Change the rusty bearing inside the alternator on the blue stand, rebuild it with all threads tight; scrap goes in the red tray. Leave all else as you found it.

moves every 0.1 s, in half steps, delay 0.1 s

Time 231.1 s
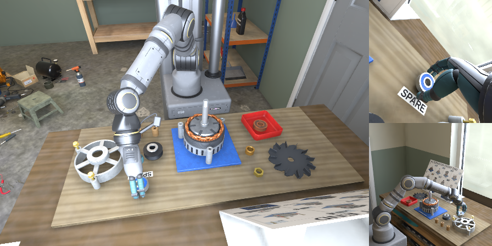C542 R467622334500600500514500401050t513508605i520571606m505569605e493551427

Rt500504500i500496500m500495500
Rt500504500i500496500m501500500
Rt500499500i500495500
Ri500495500m500501500
Rt500501500i500499500m500499500
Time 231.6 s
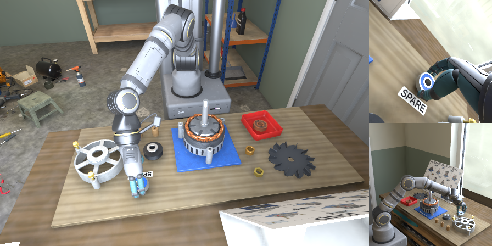C542 R467622334500600500514500401043t513511605i520566606m506567605e493551427

Rt500507499i500498499m500497499
Rt501513498i499496499m500494499
R499498498t501515498i499494499m500494499
R499488498m500494499
R500472500t501514498i499492499m500492498
R504446505
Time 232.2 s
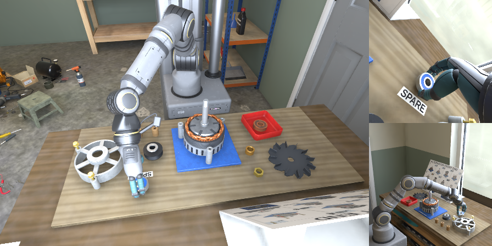C542 R467622334500600500514500401040t513512604i520565605m506566605e493551427

R510424510
R529414526
R550414542
R571414560
R582414569
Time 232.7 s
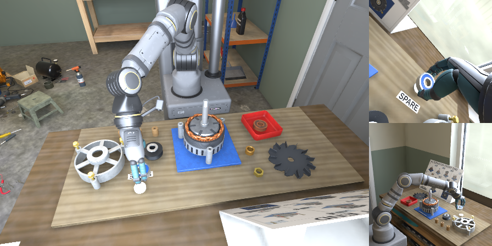C542 R470609337500600500514500401040t513512604i520564605m506565605e495546433

R586414574
R590414576
R588414577
R591414578
R591416578
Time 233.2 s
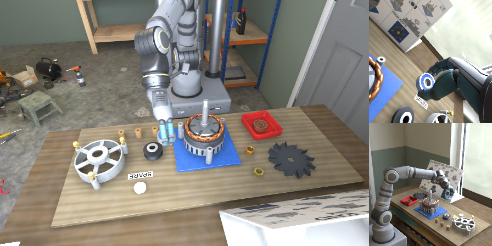C542 R487592352500600499514499401040t513512604i520564605m506565605e500536453

R591422578
R590436576
R584456572
R568482557
R547502540
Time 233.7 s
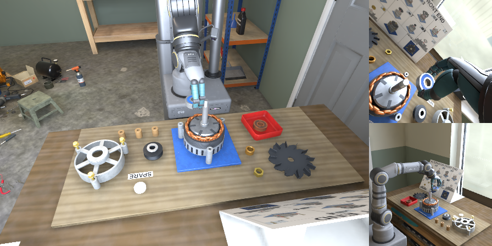C542 R506577367500600499514499401040t513512604i520564605m506565605e496534471

R525508521
R511506509
hold
hold
hold
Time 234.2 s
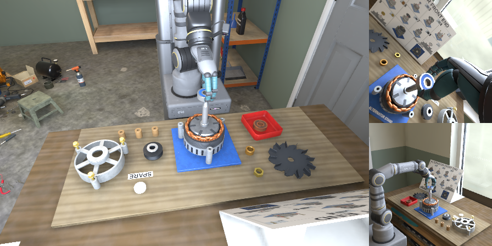C542 R512578373500600500514500401040t513512604i520564605m506565605e494534476

hold
hold
hold
R498500497
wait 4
R499504498
R500508497503500500500
R500512497
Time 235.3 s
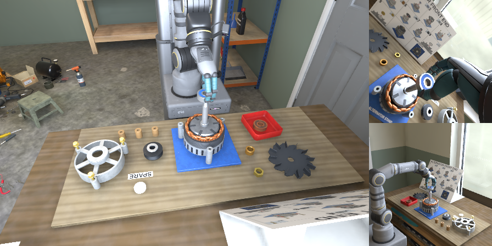C542 R512578372500600500514500401040t513512604i520564605m506565605e495534476

R500512497
R499512498
R499514498
R500514500
R500514500
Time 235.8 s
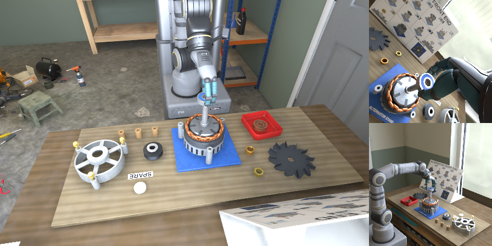C542 R512581372500600501514501401040t513512604i520564605m506565605e495534475

hold
hold
hold
hold
R499514498
R499532498
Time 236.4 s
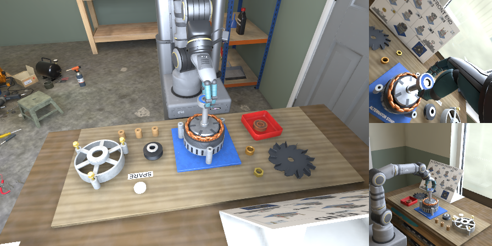C542 R512582372500600501514501401040t513512604i520564605m506565605e495534475

R499546498
R499552498
R499554498t500514498i500493499
R499556498
R499548498
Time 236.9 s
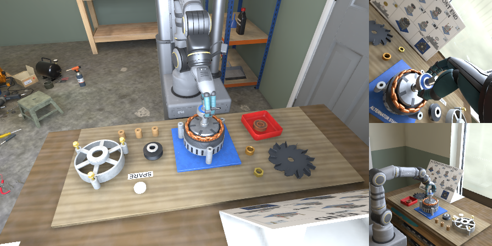C542 R512592372499600501514501401040t513512604i520564605m506565605e495534474

R499540498
R499530498
R499524498
R499514498
R499508498
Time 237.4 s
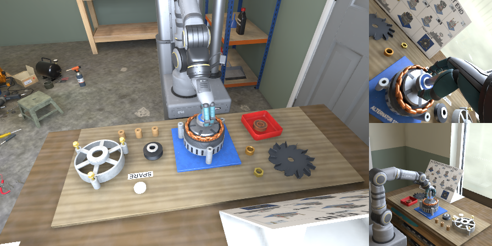C542 R512599372500600501514501401040t513512604i521564605m506565605e496534473

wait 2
Rt500511498i499495499m499495499
Rt500504500i500498500m500498500
Rt500499500i500501500m500501500
Rt500499500i500502500
Rt500499500i500502500m500502500
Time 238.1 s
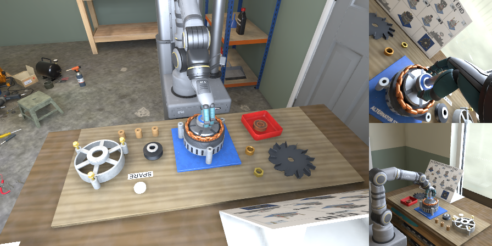C542 R512600372500600501514501401043t513510605i521565605m506566605e496534473

Rt500498500i500503500m500503500
Rt500495500i500507500m500506500
Rt500492500i500510500m500509500
Rt500494500
Ri499504500
hold
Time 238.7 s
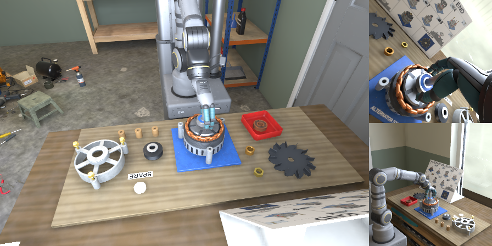C542 R512600372500600501514501401059t513503605i521575605m506575605e496534473

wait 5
R499494498
R499474498
R500446500
R500412500
R497386500
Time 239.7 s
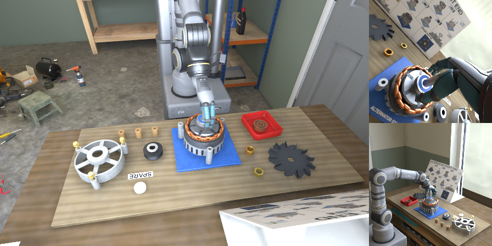C542 R512597372500600501514501401061t513502605i520576605m506576605e495534473

R490382497
R479398495
R452438488
R423478482500498500500
R396514476500496500500
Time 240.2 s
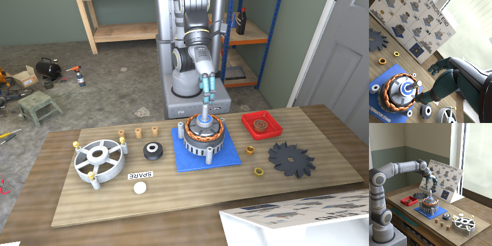C542 R509576372500600501514501401061t513502605i520576605m506576605e495534474

R378534472
R372548469500494500500
R369556469499494498500
R370562471499490498500
R368564472498484501500
